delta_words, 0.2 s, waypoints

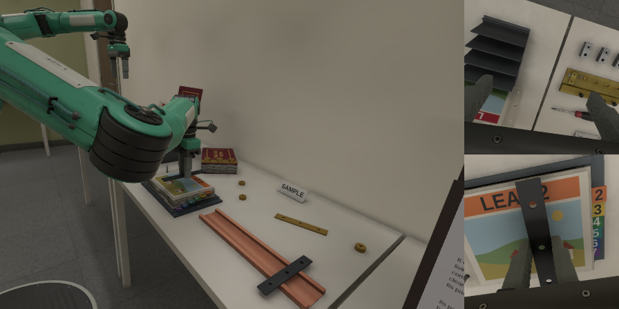R -133 309 732, 0 100 -1, 62 0 -78, 23. L -483 31 1112, 0 100 0, -71 0 71, 110. Base. Camera 395, 2 31 95, 100 -6 0

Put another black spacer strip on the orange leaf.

R left 34 away 42 tipaway 0 close 23 L right 0 B500500500
